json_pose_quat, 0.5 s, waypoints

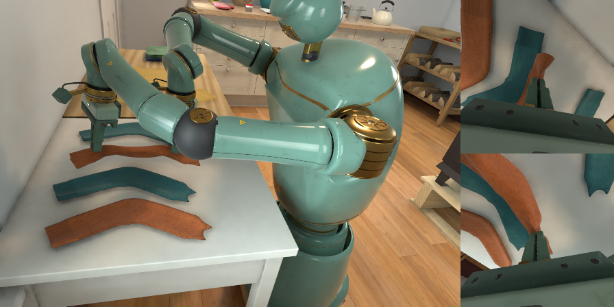R 476 10 864, 4 4 -100, -51 -86 -5, 3. L 668 0 864, 17 8 -98, 43 -91 0, 3. Base. Camera 528 666 1280, -24 -81 -54, -97 21 12
{"right": {"position": [0.476, 0.010, 0.864], "rotation": [0.023, -0.964, 0.265, -0.013], "gripper": 0.003}, "left": {"position": [0.668, 0.000, 0.864], "rotation": [0.019, -0.972, -0.217, -0.090], "gripper": 0.003}, "base": [0.000, 0.000, 0.000]}

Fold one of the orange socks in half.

{"right": {"position": [0.478, 0.115, 0.865], "rotation": [0.083, -0.961, 0.261, -0.036], "gripper": 0.005}, "left": {"position": [0.673, 0.108, 0.866], "rotation": [0.011, -0.974, -0.221, -0.050], "gripper": 0.005}}
